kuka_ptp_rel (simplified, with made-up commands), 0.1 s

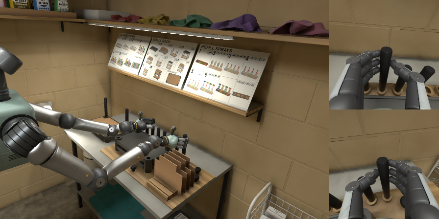R joints 36 12 -8 71 3 -30 104, 878 -326 944, 97 -12 -23, -13 -99 0, 18, tips 0 -19 145, 23 16 147, 0 17 147, -23 16 147. L joints 58 -2 -70 49 27 -39 140, 876 -28 942, 98 0 -18, 0 -100 -1, 21, tips 0 22 144, 23 -16 147, 0 -17 146, -23 -16 146. Torso joints 675. Base. Camera -69 -1083 1619, 66 65 -37, 72 -69 6

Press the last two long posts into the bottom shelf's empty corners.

R: PTP_REL {A1 0.04, A2 0.02, A3 0.04, A4 0.04, A5 -0.06, A6 -0.07, A7 0.01}
R: GRIP(3.2)
R: SET_thumb({thumb_x 0.0, thumb_y -0.9, thumb_z 1.1})
L: PTP_REL {A1 0.06, A2 -0.06, A3 0.05, A4 -0.05, A5 -0.04, A6 -0.03, A7 -0.03}
L: GRIP(3.7)
L: SET_thumb({thumb_x 0.0, thumb_y -3.8, thumb_z -2.9})
L: SET_index({index_x 0.0, index_y 2.4, index_z -1.6})
L: SET_middle({middle_x 0.0, middle_y 2.2, middle_z -1.3})
L: SET_ring({ring_x 0.0, ring_y 2.4, ring_z -1.6})
